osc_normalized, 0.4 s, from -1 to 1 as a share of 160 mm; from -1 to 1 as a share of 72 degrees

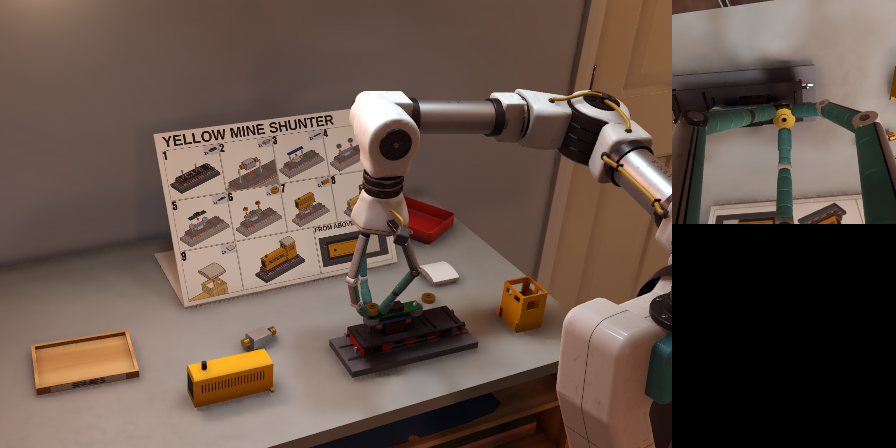R 497 58 98, 0 0 -100, 69 73 0, 20, tips 0 -16 199, 15 7 200, -13 9 199. Camera -419 768 878, 72 -50 -48, -54 -84 5

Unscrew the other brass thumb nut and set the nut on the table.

[-0.005, -0.002, 0.026, 0.001, 0.001, 0.019, 0.94, 0.000, 0.000, 0.000, -0.007, 0.007, 0.000, 0.000, 0.000, 0.000]
